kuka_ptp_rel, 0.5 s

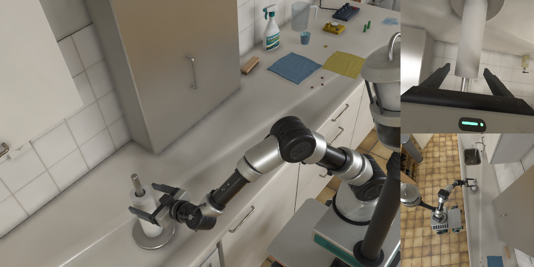R joints -54 39 5 94 -103 51 130, 561 478 1139, 94 10 -34, -10 99 0, 104. Torso joints 259. Camera -190 835 2177, 54 -47 -70, -73 -67 -11

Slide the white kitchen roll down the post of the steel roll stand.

PTP_REL {A1 -4.69, A2 -7.55, A3 2.78, A4 9.37, A5 3.52, A6 5.93, A7 1.50}
GRIP(128.0)
